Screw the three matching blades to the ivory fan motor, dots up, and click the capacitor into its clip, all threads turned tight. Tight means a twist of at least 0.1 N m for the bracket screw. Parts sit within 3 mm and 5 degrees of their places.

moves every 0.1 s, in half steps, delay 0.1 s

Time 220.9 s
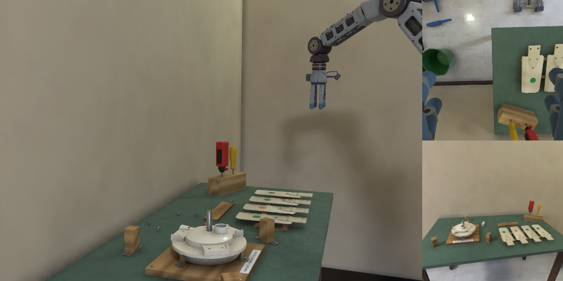C507 R613518708500600500469500405126t518426647i518574647m482574647r482426647e664424634

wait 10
B505500504
B516500513
B532500524
B546499534
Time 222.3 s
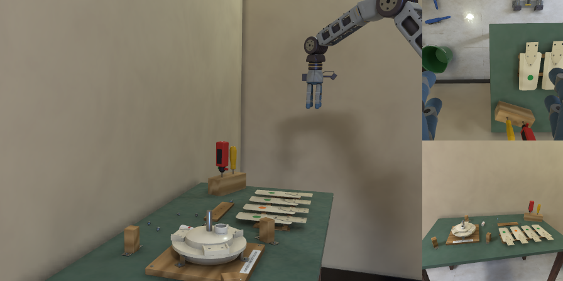C507 R606518706499600500472499404126t518426647i518574647m482574647r482426647e660424633

B555498541
B557497544
B553495541
B544494535
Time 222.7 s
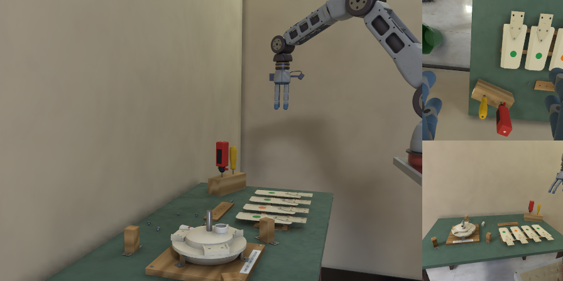C507 R567518695500600500484500401126t518426647i518574647m482574647r482426647e632424630

B532495525
B516497514
hold
hold
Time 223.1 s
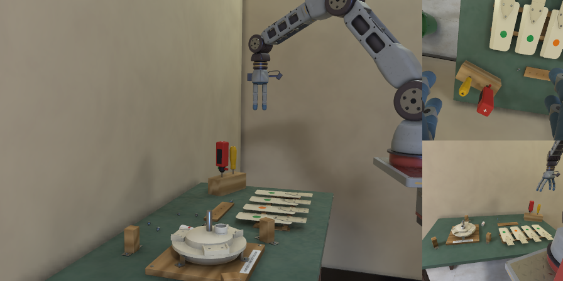C507 R548518688500600500490500400126t518426647i518574647m482574647r482426647e614424627

hold
hold
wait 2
R498506500e496506500
R494518501e492514499
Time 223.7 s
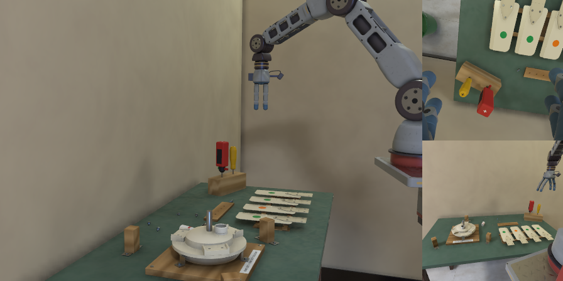C507 R549518688500600500490500401126t518426647i518574647m482574647r482426647e614424627

R494532501e488522497
R496540500e485528496
R498550500e485532496
R498558500e484534498
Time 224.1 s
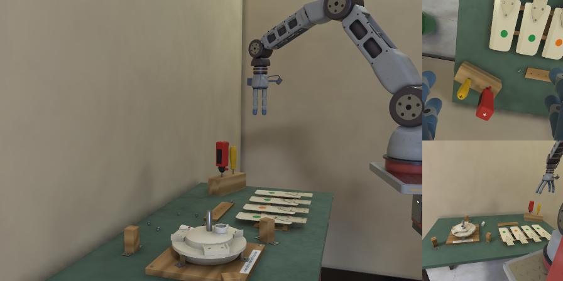C507 R548524689500600500490500401126t518426647i518574647m482574647r482426647e612429626

R502550500e488532497
R502542500e489530495
R502540500e492532497
R500542500e490534497
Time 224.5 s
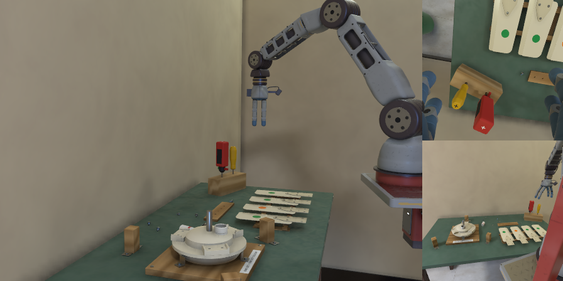C507 R548535689500600500490500401126t518426647i518574647m482574647r482426647e609436626

R500542500e492534497
R502542500e492534497
R502542500e492534497
R502540500e494534497
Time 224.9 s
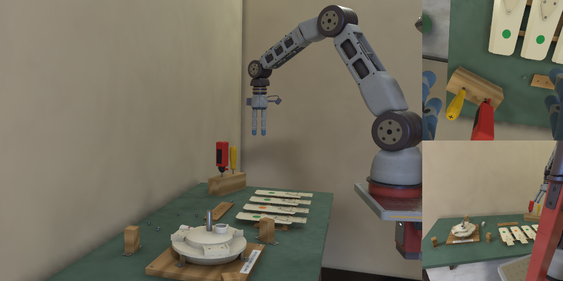C507 R548545688500600500490500401126t518426647i518574647m482574647r482426647e607443625

R502540500e494534497
R502542500e494534497
R502542500e494536499
R502542500e494536497
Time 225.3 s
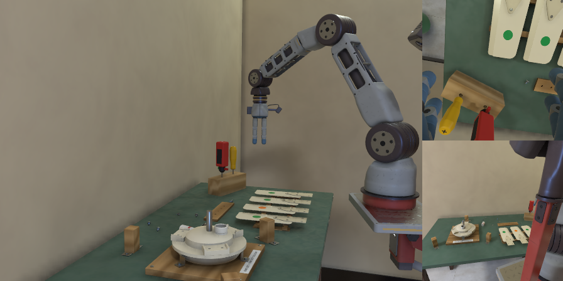C507 R549554688500600500490500401126t518426647i518574647m482574647r482426647e606450624

R502536500e496536496
R502526500e499534494
R504516500e502520496
hold
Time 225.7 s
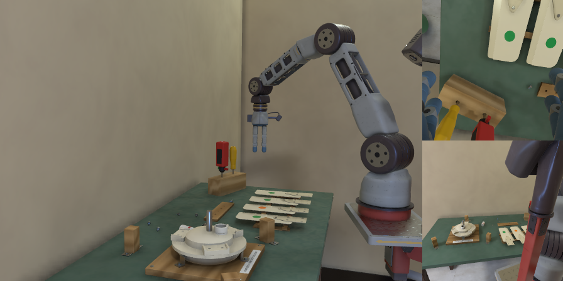C507 R549561688500600500490500401126t518426647i518574647m482574647r482426647e605458623

hold
hold
hold
R504504498500514500500t500501500i500499500m500499500r500501500
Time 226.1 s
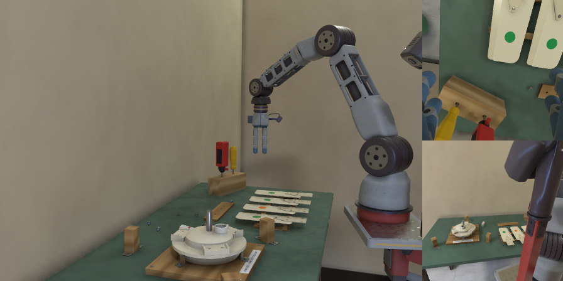C507 R549562688500600500490500401126t518426647i518574647m482574647r482426647e605459623

R507510495500530500500t500505500i500495500m500495500r500505500
R515516492500554500500t500508500i500492500m500492500r500508500
R519520490500574500500t500510500i500490500m500490500r500510500
R524524485500586500500t500510500i500490500m500490500r500510500
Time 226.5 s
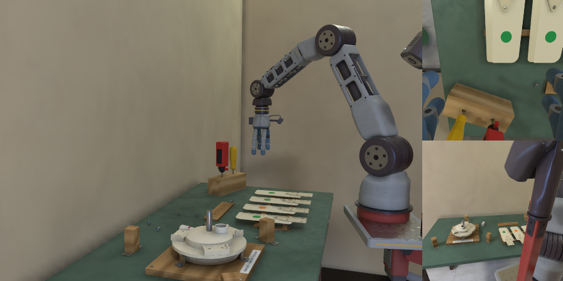C507 R551564687500600500468500405121t518431647i518568647m482568647r482432647e606458623

R524526485500592500500t500508500i500496500m500496500r500504500
R526528485500594500500i500496500m500496500r500504500
R525528487500594500500t500495500
R524526485500594500500t500499501i500490501m500490501r500510501
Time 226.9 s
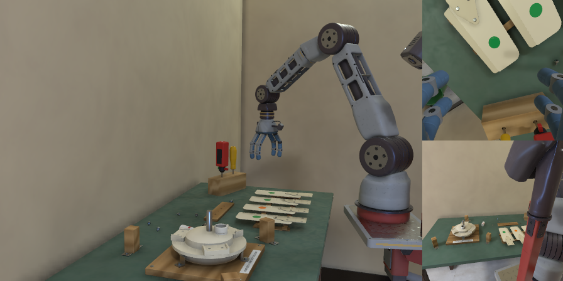C507 R556569684500600500416500445102t518442647i518560647m482560647r482440647e608457621

R526526485500594500500t500499500i500499500m500499500r500501500
R526526485500594500500t500503499
R524526485500592500500t500505500i500496500m500496500r500504500
R524526485500592500500t500501499i500501499m500501499r500499499
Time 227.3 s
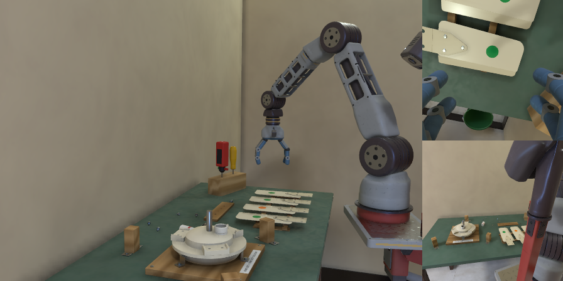C507 R562575681500600500401500512100t518441647i518556647m482556647r482444647e609456621

R524526485500594500500t500503500i500498500m500498500r500502500
R526526485500594500500t500499499i500504499m500504499r500496499
R526526485500594500500
R525526487500594500500t500499500
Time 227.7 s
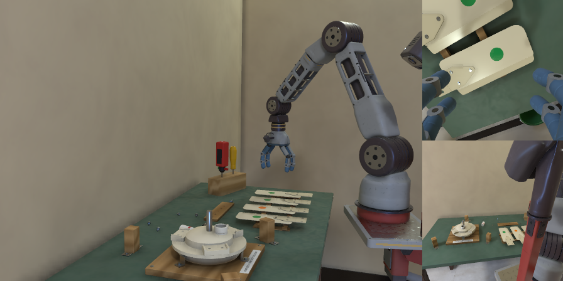C507 R567580678500600500431500573095t518444647i518555647m482555647r482445647e611456620

R524526485500594500500i500501500m500501500r500499500
R524526485500590500500
R523524487500582500500
R517518490500564500500
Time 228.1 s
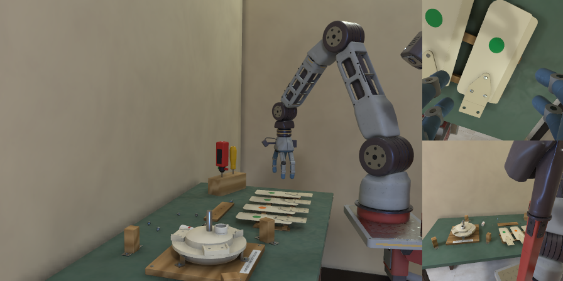C507 R573586675500600500493500600099t518443646i518558646m482558646r482442646e612456621

R511510493500542500500
R506504497500520500500
R502502500
hold
